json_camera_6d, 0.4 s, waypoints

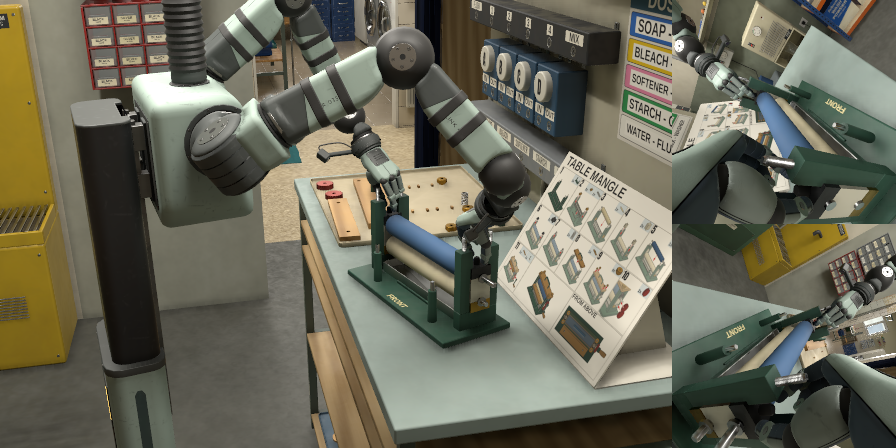R 251 55 1416, 23 82 52, -50 -36 79, 13, tips 13 22 104, 13 57 105, 5 37 61, -8 34 55. L 110 -41 1663, 27 86 43, -47 -27 84, 12, tips 13 -21 105, 13 -57 106, 6 -36 61, -8 -34 55. Base. Camera 1605, -3 -93 -38
{"right": {"position": [0.251, 0.055, 1.416], "rotation": [-0.835, 0.438, -0.332, -0.501, -0.357, 0.788], "gripper": 0.013, "thumb": [0.013, 0.022, 0.104], "index": [0.013, 0.057, 0.105], "middle": [0.005, 0.037, 0.061], "ring": [-0.008, 0.034, 0.055]}, "left": {"position": [0.110, -0.041, 1.663], "rotation": [-0.839, 0.432, -0.330, -0.471, -0.275, 0.838], "gripper": 0.012, "thumb": [0.013, -0.021, 0.105], "index": [0.013, -0.057, 0.106], "middle": [0.006, -0.036, 0.061], "ring": [-0.008, -0.034, 0.055]}, "base": [0.000, 0.000, 0.000]}

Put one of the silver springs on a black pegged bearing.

{"right": {"position": [0.243, -0.001, 1.400], "rotation": [-0.873, 0.407, -0.268, -0.426, -0.370, 0.826], "gripper": 0.013, "thumb": [0.013, 0.021, 0.104], "index": [0.013, 0.057, 0.105], "middle": [0.005, 0.037, 0.061], "ring": [-0.008, 0.034, 0.055]}, "left": {"position": [0.102, -0.107, 1.673], "rotation": [-0.791, 0.455, -0.409, -0.555, -0.249, 0.794], "gripper": 0.012, "thumb": [0.012, -0.022, 0.105], "index": [0.013, -0.056, 0.105], "middle": [0.005, -0.036, 0.062], "ring": [-0.008, -0.034, 0.055]}, "base": [0.000, 0.000, 0.000]}
